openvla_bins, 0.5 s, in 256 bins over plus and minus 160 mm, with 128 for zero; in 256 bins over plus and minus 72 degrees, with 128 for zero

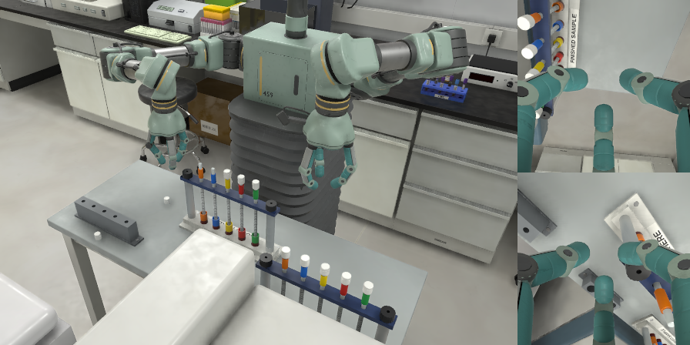R -232 -32 1136, -2 83 56, 98 13 -14, 28, tips 0 -22 147, 19 11 146, -19 11 146. L 127 11 850, -1 82 57, -13 -57 81, 32, tips 0 24 147, 21 -12 147, -21 -12 147. Base. Camera 831, 1 -82 -57

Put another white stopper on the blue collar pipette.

104 162 205 128 129 127 51 128 128 128 128 128 128 128 128 128 128 128 128 128 128 128 56 128 128 128 128 128 128 128 128 128 128 128 128
